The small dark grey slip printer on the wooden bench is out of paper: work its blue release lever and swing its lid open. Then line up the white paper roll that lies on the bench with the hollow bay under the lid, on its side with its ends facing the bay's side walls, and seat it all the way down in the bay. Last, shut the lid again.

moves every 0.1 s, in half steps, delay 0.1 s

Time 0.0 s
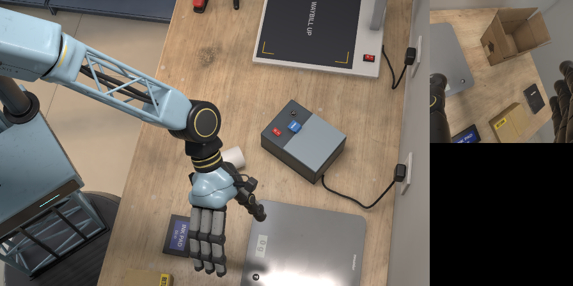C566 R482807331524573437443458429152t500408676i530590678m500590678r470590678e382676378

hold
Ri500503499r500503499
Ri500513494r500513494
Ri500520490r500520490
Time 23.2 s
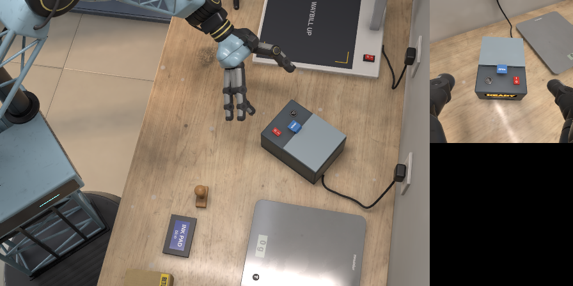C566 R503841441559563449434501425148t500413676i530622660m500585678r470625657e401711429

Rm500505500
Rt500497499
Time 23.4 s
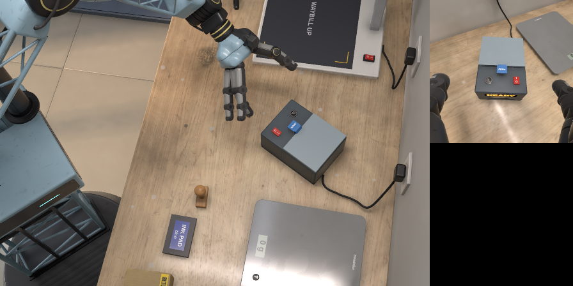C566 R503841441559563449434501425152t500410676i530622660m500590678r470625657e401711429

R500500500t500498500
hold
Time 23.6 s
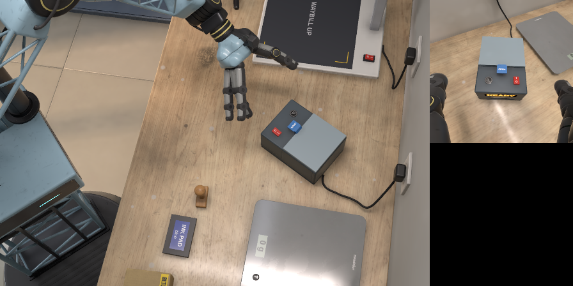C566 R503841441559563449434501425152t500409676i530622660m500591678r470625657e401711429

hold
hold
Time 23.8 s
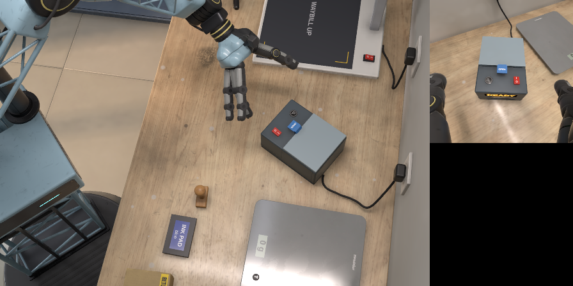C566 R503841441558563449434501425152t500407676i530622660m500591678r470625657e401711429

hold
hold
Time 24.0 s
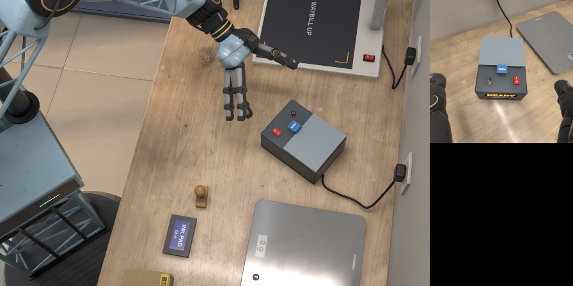C566 R503841441558563449434501425152t500407676i530622660m500591678r470625657e401711429

hold
hold
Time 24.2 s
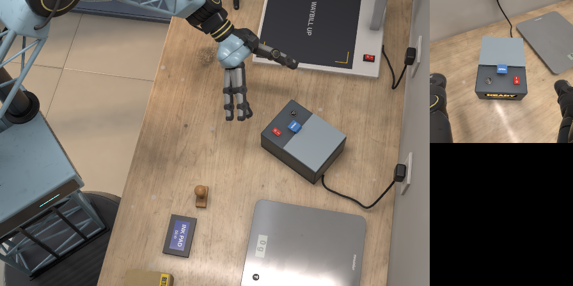C566 R503841441558563449434501425152t500407676i530622660m500591678r470625657e401711429

hold
hold
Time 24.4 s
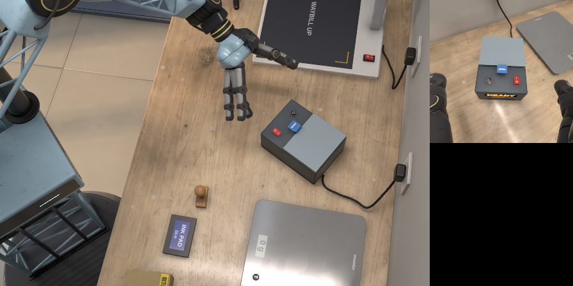C566 R503841441559563449434501425152t500407676i530622660m500591678r470625657e401711429

done
